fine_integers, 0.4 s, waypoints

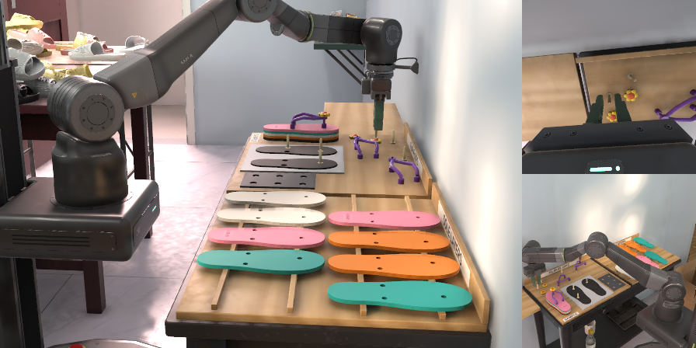R 659 437 50, 0 0 -100, 0 -100 0, 20. Base. Camera 531 -1320 459, -9 95 -30, 100 9 -1
65926,43673,4995,31399,-64,-55,2034,0,0,0

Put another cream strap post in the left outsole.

65903,43712,4303,31386,-64,-74,34,4,-6,2
